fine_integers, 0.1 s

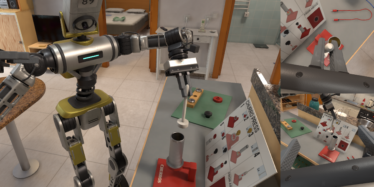R 253 -263 513, 43 90 -11, 83 -35 43, 110. L 535 149 373, 58 -21 -78, -34 -94 0, 11. Base. Camera 946 -384 737, -68 54 -49, 62 79 0
25287,-26278,51307,-14502,-14579,-17416,11000,53496,14935,37303,28203,-4939,9816,1075,0,0,0

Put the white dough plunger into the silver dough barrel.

25265,-26297,51323,-14486,-14579,-17415,11000,55882,10771,38089,27855,-5635,9887,0,-14,-2,0
